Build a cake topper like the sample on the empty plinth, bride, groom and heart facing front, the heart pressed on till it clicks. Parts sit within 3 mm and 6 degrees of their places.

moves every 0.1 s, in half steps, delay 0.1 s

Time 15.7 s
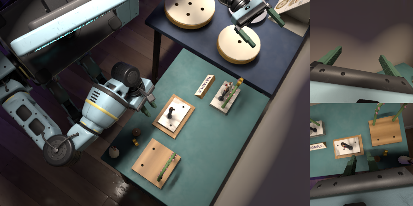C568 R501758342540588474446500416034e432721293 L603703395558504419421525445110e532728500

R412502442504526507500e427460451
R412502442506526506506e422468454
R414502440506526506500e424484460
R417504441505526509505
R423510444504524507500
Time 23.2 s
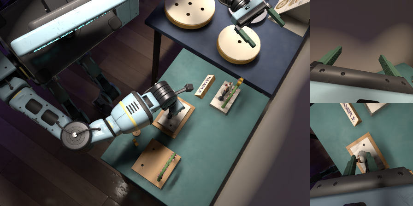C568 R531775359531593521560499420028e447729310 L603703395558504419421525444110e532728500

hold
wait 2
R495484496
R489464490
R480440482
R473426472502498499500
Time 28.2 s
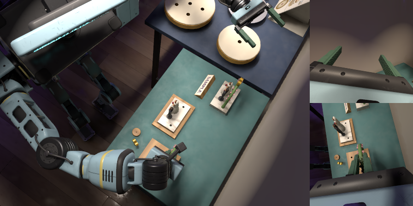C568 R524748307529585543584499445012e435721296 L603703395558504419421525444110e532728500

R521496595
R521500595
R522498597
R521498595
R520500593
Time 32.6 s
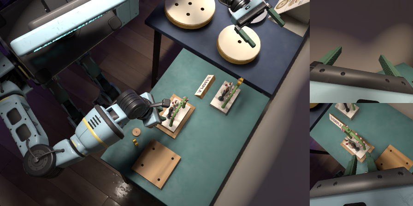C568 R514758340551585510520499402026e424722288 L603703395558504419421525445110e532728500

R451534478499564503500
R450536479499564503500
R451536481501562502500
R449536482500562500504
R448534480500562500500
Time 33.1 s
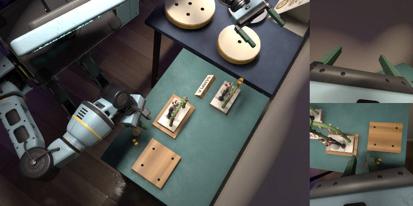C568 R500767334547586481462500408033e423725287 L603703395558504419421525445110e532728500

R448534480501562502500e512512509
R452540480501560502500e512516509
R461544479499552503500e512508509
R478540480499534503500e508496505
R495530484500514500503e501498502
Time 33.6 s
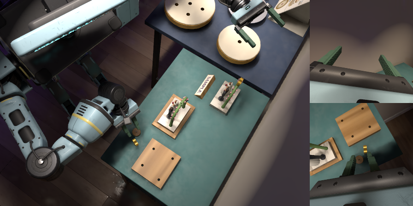C568 R488779328530586459419500441033e425727288 L603703395558504419421525444110e532728500

R502518492500504500500
R502508496
hold
hold
R503512493
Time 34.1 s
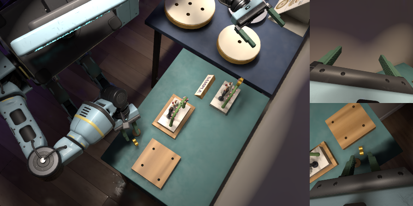C568 R488781327529586458418500443036e425728288 L603703395558504419421525444110e532728500

R508524486
R510532482
R513532483
R511530484501500497500
R508524486
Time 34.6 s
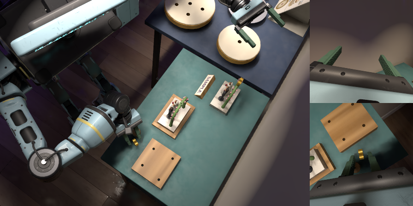C568 R491788323529586458418500443036e423732288 L603703395558505419421525444110e532728500

R503514493
hold
hold
R500500500500500500463
hold
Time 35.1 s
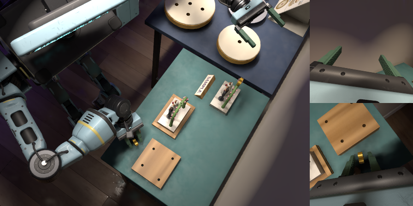C568 R491791321530586459418501442027e423733288 L603703395558504419421525444110e532728500

hold
hold
hold
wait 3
R501484502
R501468502
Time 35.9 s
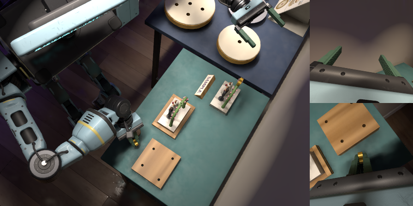C568 R491791321530586459418501443011e423732288 L603703395558504419421525444110e532728500

R505448504500496500500e501466497
R513436506498488501500e506458501
R533432519500468500500e507456503
R552438531501448502500
R560444536500440500500
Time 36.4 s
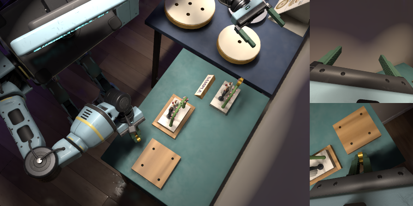C568 R496775325536586464429500429011e424722288 L603703395558505419421525445110e532728500

R560450536500438500500
R555452536502438499500
R553452536502438499500
R549456533499438498500e506482506
R548458532499438498500
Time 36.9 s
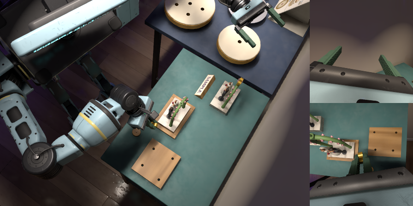C568 R513760336550586493487499401011e426717290 L603703395558504419421525444110e532728500

R546458533500438500500
R544458534500438500500
R543458532502438499500
R541460531502438499500
R541460531499438498500
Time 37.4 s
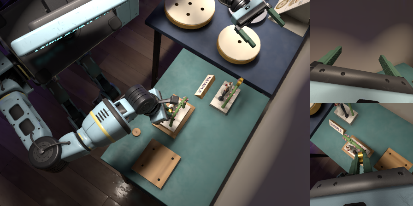C568 R524750344547586519538500408011e434716295 L603703395558505419421525444110e532728500

R541460531499438498500
R537468529499440498500
R530478526499448498500
R520498518499466498500
R510514508499482498500
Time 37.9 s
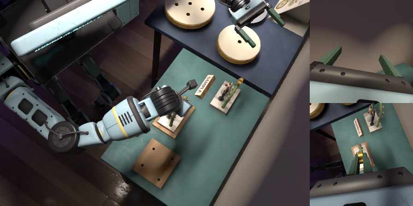C568 R534742352531586540580499440011e446716309 L603703395558505419421525444110e532728500

R502516503
R500508500500498500500
hold
hold
hold
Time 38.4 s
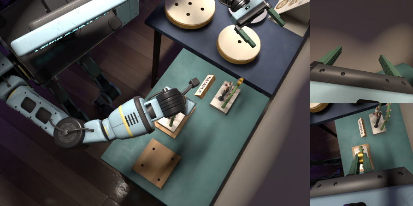C568 R534744352529586542583499444011e446717309 L603703395558504419421525444110e532728500

R500508500
R499514503499498503500
R498516501
R498512501
R500512500
R500510500
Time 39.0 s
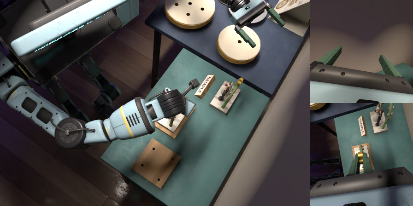C568 R534748353528587542584500445011e446719309 L603703395558504419421525444110e532728500

R500510500
R500510500
hold
hold
R500504500
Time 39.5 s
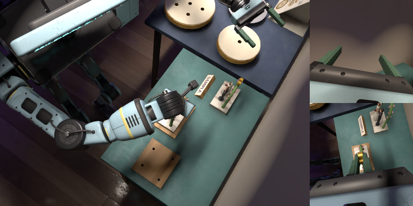C568 R534749353528586542584500445011e446720309 L603703395558504419421525444110e532728500

R500500500
R500498500
R500494500
R500494500
hold
hold
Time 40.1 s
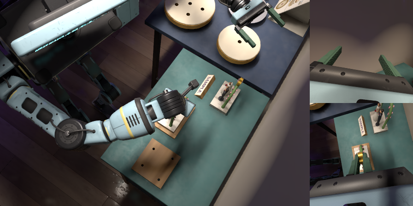C568 R534748353528587542584500445011e446719309 L603703395558504419421525444110e532728500

R500502500
R500504500500500500514
R500504500500500500510
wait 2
R499498498
R496488493
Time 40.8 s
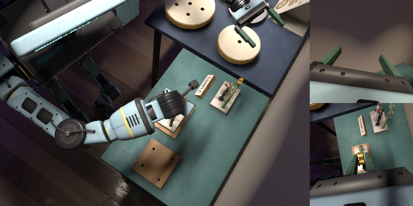C568 R534749353528587542584500445021e446719309 L603703395558504419421525444110e532728500

R492474486
R485456479
R480440472500500500516
R477430467
R476426465500500500533
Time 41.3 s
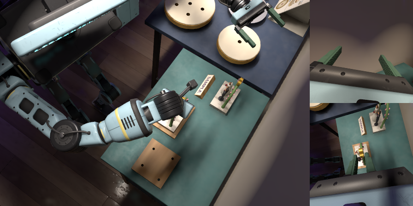C568 R530735346528586542583499445034e443713306 L603703395558504419421525445110e532728500

R477428467
R480436472500500500511
R486454481
R492472486
R496486493
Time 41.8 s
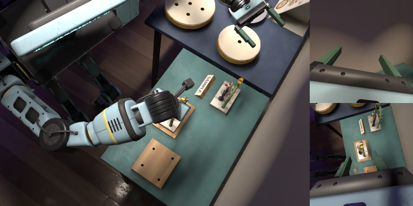C568 R525721339528586542583499445060e440705305 L603703395558504419421525444110e532728500

R500494496
hold
R500500500
hold
hold
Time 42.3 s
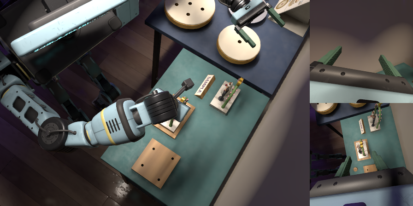C568 R525720339528586542583499445060e440704305 L603703395558504419421525444110e532728500

hold
hold
hold
hold
hold
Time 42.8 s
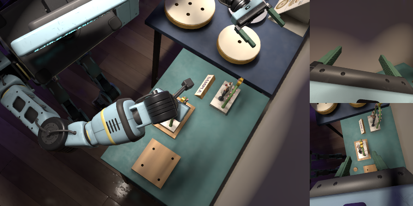C568 R525720339528586542583499445060e440704305 L603703395558504419421525444110e532728500

done
